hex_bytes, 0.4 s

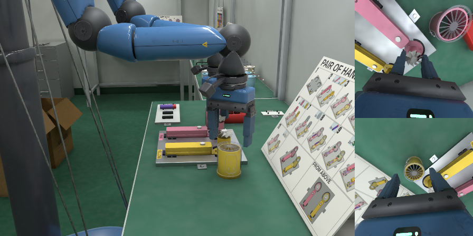R 120 302 760, 0 100 0, -82 0 57, 78. L 117 324 994, 0 100 0, 81 0 58, 41. Base. Camera 1201, -1 31 95, 100 2 0

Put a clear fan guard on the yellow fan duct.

8038068158008008002A87FE80885B800800800ADA800800800
